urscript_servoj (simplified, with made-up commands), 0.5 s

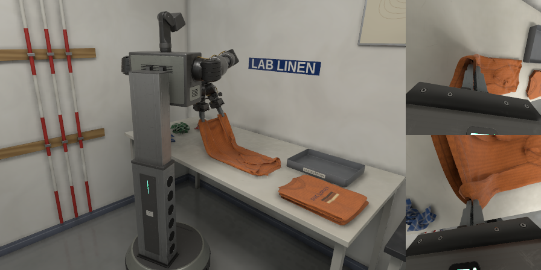R joints 98 -2 -120 128 -69 -15 60, 354 -79 226, 13 -6 -99, -39 -92 1, 3. L joints 80 -5 -98 75 -53 -12 -42, 537 -152 226, 17 -44 -88, -48 -82 32, 4. Torso joints 903. Base. Camera -1283 -848 736, 86 40 -32, 43 -90 1
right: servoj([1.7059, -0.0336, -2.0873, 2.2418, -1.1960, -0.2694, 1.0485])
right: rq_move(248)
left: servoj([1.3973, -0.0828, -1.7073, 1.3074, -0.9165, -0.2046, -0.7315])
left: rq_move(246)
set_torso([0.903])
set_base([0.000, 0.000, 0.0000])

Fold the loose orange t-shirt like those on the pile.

right: servoj([1.7043, 0.0420, -2.0823, 2.3124, -1.1672, -0.3356, 1.0263])
right: rq_move(255)
left: servoj([1.3923, -0.0895, -1.6942, 1.2965, -0.9039, -0.1846, -0.7394])
left: rq_move(254)
set_base([0.000, 0.000, 0.0002])
